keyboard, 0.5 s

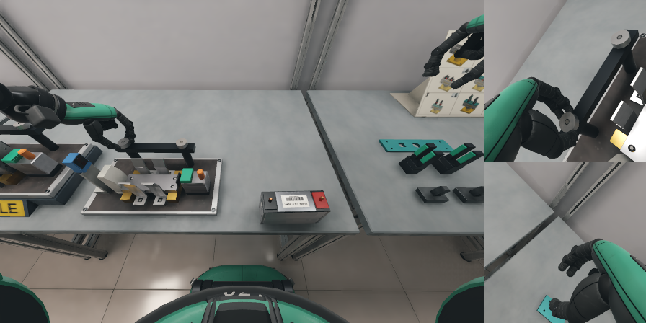R 439 161 360, 1 100 -1, -18 1 98, 42, tips 15 18 124, 24 76 126, 6 75 125, -10 40 66, -22 39 59. L -328 316 313, -1 100 0, -48 0 -88, 22, tips 15 -29 124, 24 -66 125, 6 -66 125, -10 -42 56, -22 -42 51. Base. Head 0 45. Camera 435, 0 79 61, 100 0 0

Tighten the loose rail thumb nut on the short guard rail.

L> w1 i1 e41 x15 ring 0 -2 -1
